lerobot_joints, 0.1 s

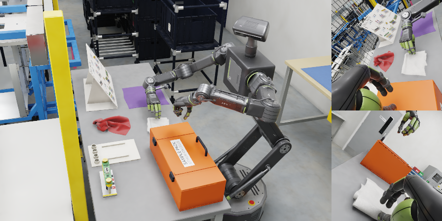R joints 50 26 -48 67 112 -67 -76, 533 -43 35, 2 50 -87, 1 87 50, 14, tips 15 33 124, 24 62 125, 6 62 125, -10 41 62, -21 39 57. L joints 117 68 -106 100 119 -59 -27, 482 263 239, 5 -7 -100, -58 81 -9, 21, tips 15 -29 125, 23 -65 126, 6 -65 125, -10 -40 66, -22 -39 59. Torso joints 418. Base. Camera 965 1687 1257, -22 -80 -55, -97 25 3
{"right_j1.pos": 50.1, "right_j2.pos": 26.3, "right_j3.pos": -47.7, "right_j4.pos": 67.2, "right_j5.pos": 112.3, "right_j6.pos": -66.6, "right_j7.pos": -75.8, "right_grip.pos": 14, "right_thumb_x.pos": 15.2, "right_thumb_y.pos": 33.1, "right_thumb_z.pos": 124.2, "right_index_x.pos": 23.6, "right_index_y.pos": 61.9, "right_index_z.pos": 125.4, "right_middle_x.pos": 6.2, "right_middle_y.pos": 61.8, "right_middle_z.pos": 125.1, "right_ring_x.pos": -9.9, "right_ring_y.pos": 41.1, "right_ring_z.pos": 62.5, "right_little_x.pos": -21.3, "right_little_y.pos": 39.4, "right_little_z.pos": 57.3, "left_j1.pos": 117.3, "left_j2.pos": 67.8, "left_j3.pos": -106.1, "left_j4.pos": 100.4, "left_j5.pos": 119.2, "left_j6.pos": -58.8, "left_j7.pos": -26.8, "left_grip.pos": 22, "left_thumb_x.pos": 15.2, "left_thumb_y.pos": -28.7, "left_thumb_z.pos": 124.7, "left_index_x.pos": 23.4, "left_index_y.pos": -65.2, "left_index_z.pos": 125.7, "left_middle_x.pos": 6.4, "left_middle_y.pos": -65.1, "left_middle_z.pos": 125.4, "left_ring_x.pos": -9.8, "left_ring_y.pos": -40.4, "left_ring_z.pos": 65.9, "left_little_x.pos": -21.7, "left_little_y.pos": -39.5, "left_little_z.pos": 59.5, "t1.pos": 417.6, "forward.pos": 0.0, "left.pos": 0.0, "turn_left.pos": 0.0}

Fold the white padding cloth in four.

{"right_j1.pos": 50.2, "right_j2.pos": 26.5, "right_j3.pos": -47.6, "right_j4.pos": 67.4, "right_j5.pos": 112.3, "right_j6.pos": -66.7, "right_j7.pos": -75.6, "right_grip.pos": 21, "right_thumb_x.pos": 15.2, "right_thumb_y.pos": 28.1, "right_thumb_z.pos": 124.2, "right_index_x.pos": 23.6, "right_index_y.pos": 64.9, "right_index_z.pos": 125.4, "right_middle_x.pos": 6.2, "right_middle_y.pos": 65.8, "right_middle_z.pos": 125.1, "right_ring_x.pos": -9.8, "right_ring_y.pos": 40.9, "right_ring_z.pos": 64.4, "right_little_x.pos": -21.1, "right_little_y.pos": 39.5, "right_little_z.pos": 58.5, "left_j1.pos": 117.3, "left_j2.pos": 67.8, "left_j3.pos": -106.1, "left_j4.pos": 100.4, "left_j5.pos": 119.2, "left_j6.pos": -58.8, "left_j7.pos": -26.8, "left_grip.pos": 22, "left_thumb_x.pos": 14.9, "left_thumb_y.pos": -28.2, "left_thumb_z.pos": 124.6, "left_index_x.pos": 23.4, "left_index_y.pos": -65.2, "left_index_z.pos": 125.7, "left_middle_x.pos": 5.9, "left_middle_y.pos": -65.2, "left_middle_z.pos": 125.4, "left_ring_x.pos": -9.8, "left_ring_y.pos": -40.4, "left_ring_z.pos": 66.0, "left_little_x.pos": -21.5, "left_little_y.pos": -39.5, "left_little_z.pos": 59.6, "t1.pos": 417.6, "forward.pos": -0.1, "left.pos": 0.0, "turn_left.pos": 0.0}
